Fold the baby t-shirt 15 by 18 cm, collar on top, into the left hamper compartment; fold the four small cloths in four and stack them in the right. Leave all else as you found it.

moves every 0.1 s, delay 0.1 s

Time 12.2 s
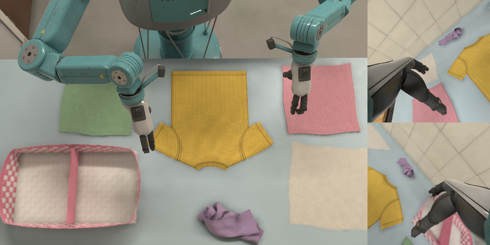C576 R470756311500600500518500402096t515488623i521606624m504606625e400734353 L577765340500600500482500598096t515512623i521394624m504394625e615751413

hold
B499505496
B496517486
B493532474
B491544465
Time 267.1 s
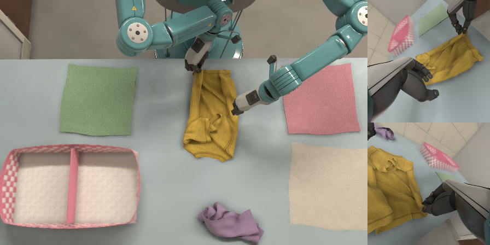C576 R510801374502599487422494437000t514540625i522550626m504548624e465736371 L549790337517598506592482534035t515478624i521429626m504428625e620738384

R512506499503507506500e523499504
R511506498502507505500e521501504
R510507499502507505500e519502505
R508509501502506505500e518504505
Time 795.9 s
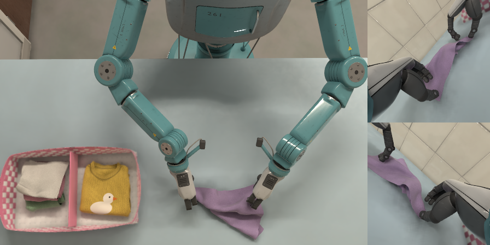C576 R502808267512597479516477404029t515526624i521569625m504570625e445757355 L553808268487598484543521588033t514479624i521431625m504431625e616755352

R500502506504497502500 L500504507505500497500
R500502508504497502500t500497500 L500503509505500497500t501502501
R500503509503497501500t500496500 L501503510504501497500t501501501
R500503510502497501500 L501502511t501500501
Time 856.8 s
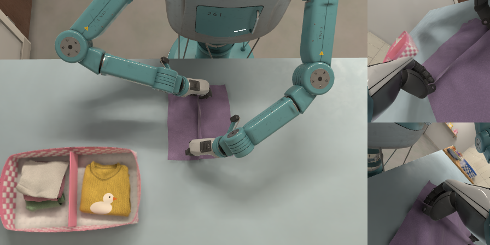C576 R508810353500600500600500504004t516539622i521556623m504559623e417748370 L510809304500600500600500504006t516464623i520445624m504441624e589750345

Ri500504502 Lt500504501
R499504500t500495502
L501504500
hold
R498504500 Lt500504501
Li501497501
R499503500
Rt500496501 Lm500499501
Li500497501
hold
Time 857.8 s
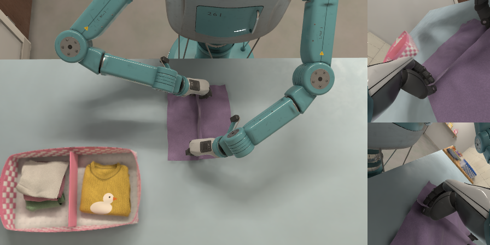C576 R508809353500600500600500504009t516535623i521558624m504560625e417748370 L510809304500600500600500504009t516467623i521444624m504441624e589750345

hold
Rt500504500i500498500m500498500 Lt500496500i500501500m500501500
Rt501514495i500492497m500495498 L501503500t501486496i500508498m500504499
Rt503524490i499485494m500491497 Lt502476491i499514494m500507497
Rt503523489i499485493m500491496 L500503500t503475489i499515493m500509496
Li499515493
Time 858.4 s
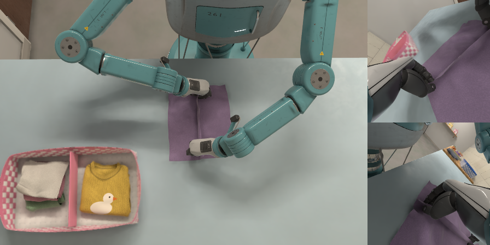C576 R508809353500600500600500504000t516541622i520555623m504556624e417748370 L510809304500600500600500504000t516461622i521447623m504446623e589750345

Rt503522490m501493497
Ri500485494m501492497 Lt502477489i498516493
Lt502476489m501504499
R499503499t503523489i499484493 Li497517493
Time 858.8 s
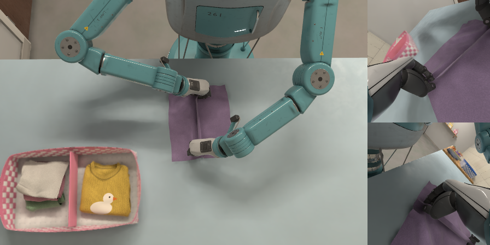C576 R508809353500600500600500504000t516542622i521555624m504556624e417748370 L510809304500600500600500504000t516460622i523447624m504449621e589750345

Ri498484493m501491496 L500504500m500504499
R499503500 Lt503476489i499518492m500505499
L501503499t505475489i502519492
Ri501483493 Lt505474488
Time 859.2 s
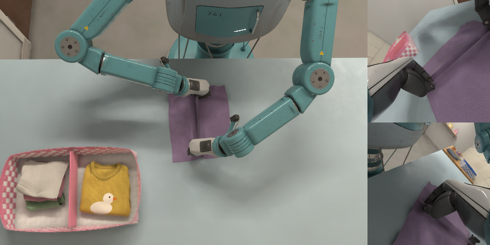C576 R508809353500600500600500504000t515541622i519555624m505555624e417748370 L510809304500600500600500503000t514460623i519447624m504450622e589750345

Li500519491m501505498
Lt504473488i500519491m500506498
Rt502525488 Lt504473487
Lm500506497
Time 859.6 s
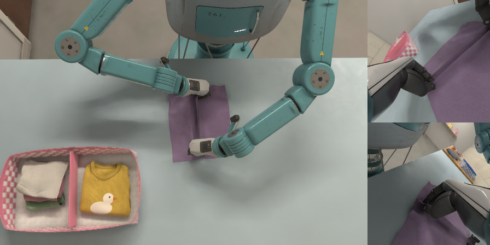C576 R508809353500600500600500504000t517541622i522554624m505555624e417748370 L510809304500600500600500504000t515460623i520448625m504451623e589750345

Rm500491496 Lt504472487i499520491m501506497
R499502500 L501503500
R499500500 L501501500
R499497500i497483492 L501497500i497520490m501507497
R500492500 L500493500
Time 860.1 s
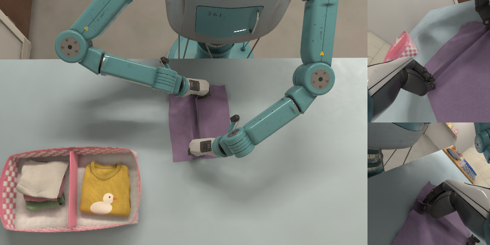C576 R508809353500600500600500504000t517541622i523554624m505555624e417747370 L510809304500600500600500504000t515460623i522448625m504451623e590749345

R500487500m500491496 L500488500
R500484501 L500484499t504472486
R500483500 L500483499
R500483500 L500483500501500500500
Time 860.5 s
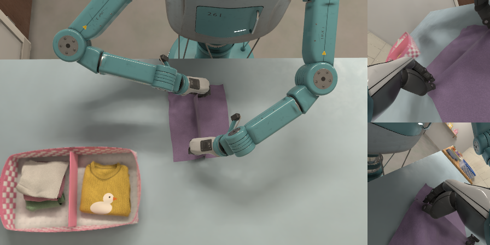C576 R508804353500600500600500504000t517541622i522554624m505554624e416745370 L510804304500600500600500504000t515460623i522449625m505451624e591748344

R500483500t502525488 L500482500
R501483500 L500483500
R501482501500500501500 L500483500500500501500
R501482500500500502500 L501482499500500502500
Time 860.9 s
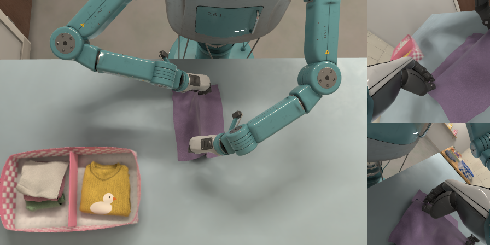C576 R508797353500600500600500504000t517541622i522554624m505554625e416742369 L510797304500600501600500504000t515460623i522449625m505451624e592744343

R503481500500500504500 L503481500500500503500
R505479501500500505500 L505480500500500505500
R505480501500500506500 L505479500500500506500e515494499
R505481500500500506500 L505480500500500506500
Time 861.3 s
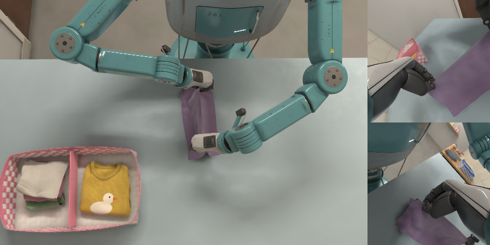C576 R509788353495600500600506504000t517541623i522554624m505554625e418738366 L511789304496600500600504504000t515460623i522449625m505451624e595742343

R505484500500500506500 L504485500500500506500
R504489500500500505500 L503489500500500505500
R502494501 L502494500
L500498500500500501500
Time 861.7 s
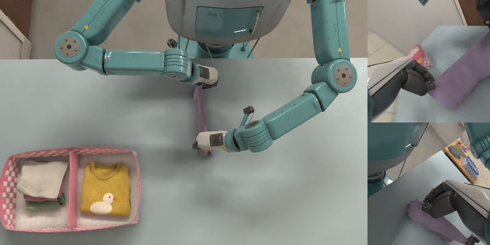C576 R511781353486599500599514504000t517541623i522554624m505554625e423734359 L513781304487599500599513504000t515460623i522449625m505451624e601741343

hold
R500500500
L501500499
hold
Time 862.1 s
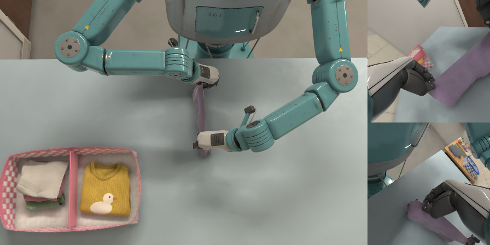C576 R511781353486599500599514504000t517541623i522554624m505554625e423734359 L513781304486599500599514504000t515460623i522449625m505451624e601741343

hold
hold
hold
hold
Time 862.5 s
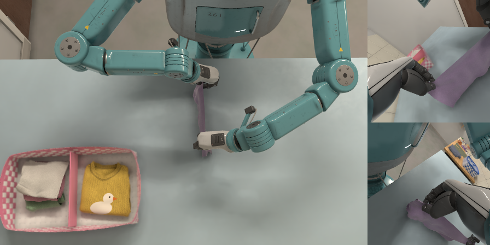C576 R511781353486599500599514504000t517541623i522554624m505554625e423734359 L513781304486599500599514504000t515460623i522449625m505451624e601741343

hold
hold
hold
hold
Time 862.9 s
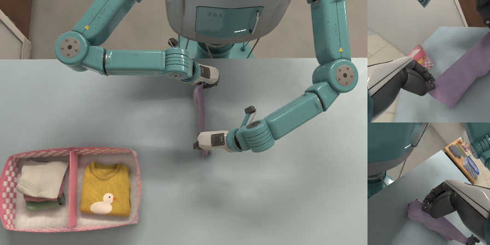C576 R511781353486599500599514504000t517541623i522554624m505554625e423734359 L513781304486599500599514504000t515460623i522449625m505451624e601741343

hold
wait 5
R503501500500500502500e505495495 L502501500500500502500
R506502500500500504500 L506502500499500504500
R511503500500500506500 L511503500499500506500
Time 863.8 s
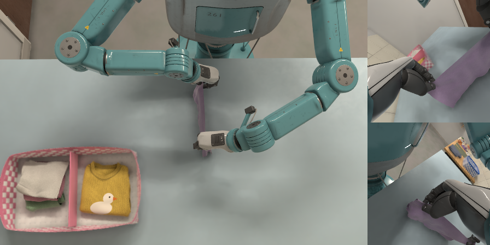C576 R511781353484599500599516504000t517541623i522554624m505554625e425733357 L513781304485599500599515504000t515460623i522449625m505451624e603742344

R514503501499500508500 L514503500499500508500
R517504501499500510500 L517505501500500510500
R519505501499500511500 L519506501500500511500
R519507501500500510500 L519507500499500510500
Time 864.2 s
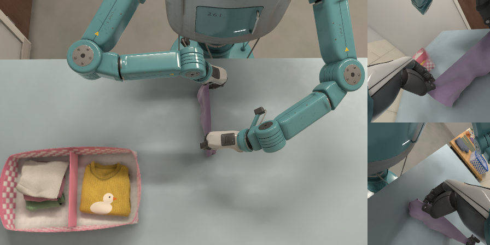C576 R517783353472596499596528504000t517541623i522554624m505554625e438731349 L519783304472596499596528504000t515460623i522449625m505451624e612749348

R518507501500500508500m500491496 L518507500499500509500
R516507501499499507500 L516507500500500508500
R515508501499499506500i497482492 L515508501500500506500
R515510501499500506500 L515510501500500505500
